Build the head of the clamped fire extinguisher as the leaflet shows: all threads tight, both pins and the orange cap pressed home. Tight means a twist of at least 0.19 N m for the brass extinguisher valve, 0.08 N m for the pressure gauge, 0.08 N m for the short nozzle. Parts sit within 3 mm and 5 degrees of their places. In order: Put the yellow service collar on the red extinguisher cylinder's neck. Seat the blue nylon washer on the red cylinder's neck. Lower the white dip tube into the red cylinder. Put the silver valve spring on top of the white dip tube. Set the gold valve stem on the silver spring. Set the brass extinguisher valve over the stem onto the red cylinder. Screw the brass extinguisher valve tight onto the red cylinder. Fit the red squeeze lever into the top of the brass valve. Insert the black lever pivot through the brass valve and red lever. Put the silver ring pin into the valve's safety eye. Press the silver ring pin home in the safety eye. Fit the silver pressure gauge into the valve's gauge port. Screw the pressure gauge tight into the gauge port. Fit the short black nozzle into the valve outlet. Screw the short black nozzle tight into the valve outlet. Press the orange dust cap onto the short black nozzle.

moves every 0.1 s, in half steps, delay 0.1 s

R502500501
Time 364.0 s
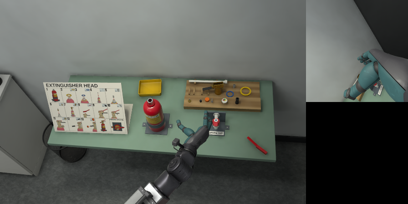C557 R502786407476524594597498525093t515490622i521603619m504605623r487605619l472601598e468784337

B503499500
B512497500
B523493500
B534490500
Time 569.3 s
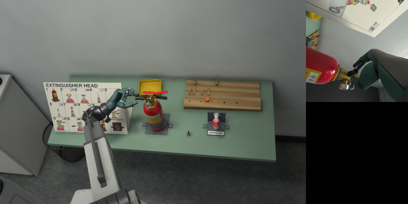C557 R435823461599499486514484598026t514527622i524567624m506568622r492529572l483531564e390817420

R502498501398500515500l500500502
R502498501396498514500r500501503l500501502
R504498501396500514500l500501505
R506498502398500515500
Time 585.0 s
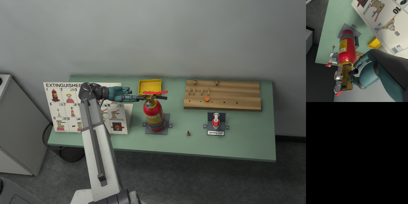C557 R435823461599499487506591541026t515527622i523568623m507568623r491532578l482532570e392792435

hold
hold
R506500502497502500500t500503500i500497500m500497500
R507500503494504501500t500506500i500494500m500494500
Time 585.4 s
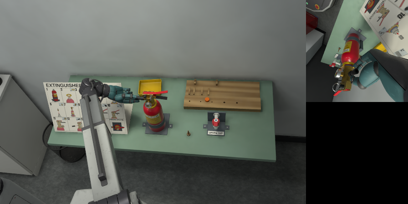C557 R436823461599499486505595530026t515527622i523567623m507567623r491532578l482532570e393791440

Rt500506500i500494500m500494500
Rt500506499i500494499m500494499
Rt500505499i500495499m500494499
Rt500504500i501500500m500499500
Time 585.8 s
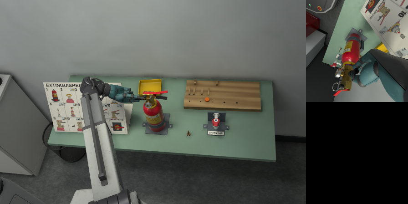C557 R436823462599499485505596528012t515534622i524561622m507561623r491532578l482532570e393791442

Rt501503499i500499500m499497499
Rt502511496i499495499m499493497r500499496l501500498
Rt502518492i498490497m499489495l501499496
R502500501506500499500t502518492i498490497r500499496
R502500501528500497500t502519492i498489497m499489495r500499496l501499496
R501500498556500491500r500499496l502500496
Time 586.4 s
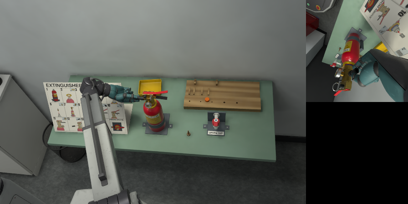C557 R436823462599499485506595532008t515536621i524560622m506559623r492531575l483531566e393791441

R501500498580500487500m500490496r500499496l501500496
R500502500597500485500r500499496l501500496
R500500500602498485500
R503500500603498483500t504519492r500499496l500500497
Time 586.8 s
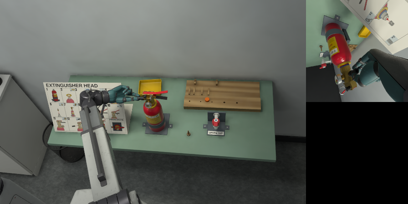C557 R436823461599499484514557581008t514536622i524558622m506559623r492529570l484531560e392796428

R501502498603498483500
R502502501603498483500r500500496l500500498
R502502501603500483500
R502502501601500483500r500500496
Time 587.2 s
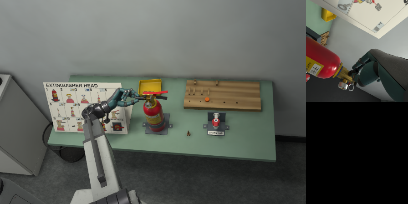C557 R436823461599500484515482597008t514536622i524558622m506558623r492529566l483531557e391812420

R502502501588500486500
R500502503571500488500
R500500503540502491500
hold
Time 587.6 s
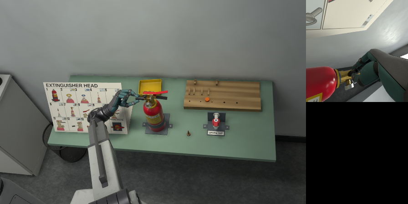C557 R436824461599500485510429570008t514536622i524558622m506558623r492529565l483531556e391828426

R502500501
hold
Rt504515494i498493498m499493497
R500500503t501505498i499498499m500497499r500500499
R499500502t500499500i500501500m500501500r500500501
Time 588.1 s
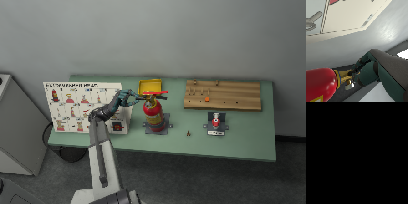C557 R436824461599499484510428568008t514535622i524558622m506558623r492529565l483531556e391829427

Rr499500500
Rm500501500r500500499
Rt500500499i500501500r500500499
R502500501496500502500t500498500i500502501m500503500
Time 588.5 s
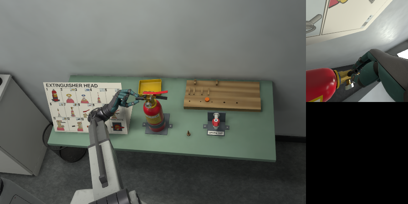C557 R436824462599499484510428568012t514533622i524560622m506560623r492528565l483531557e391829427

R500500500472498506500t500494500i500507501m500507499r500500503l500500502
R501500498444496509500t501493500i500507501m500508499r500501505l500500505
R501500498420498513500t501496500m500505500r500501505l499501510
R501498498403500515500m500501500l500501506
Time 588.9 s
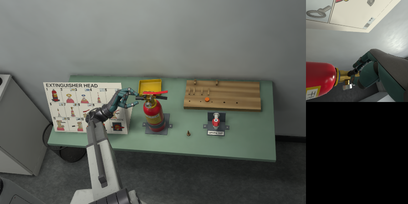C557 R436824461599499485512451586025t514527622i524567623m506568623r492529569l483530560e391825423

R501498498398500515500i499500499r499501503
R502498501398500515500r499501503l500501502
R502498501398500515500r499501503
R503498503397500517500r500501503l500501502
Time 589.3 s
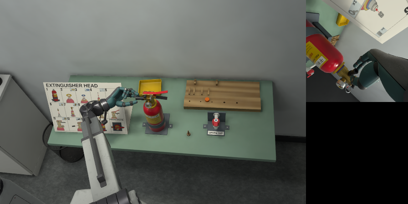C557 R435823461599499485515526596026t515527622i523567623m506568623r491530574l482532565e391807420

R504498501397500517500r500501503l500501502
R504498501398500515500r500501503l500500505
R503498503410500513500l500500504
R505500504430502510500r500500501
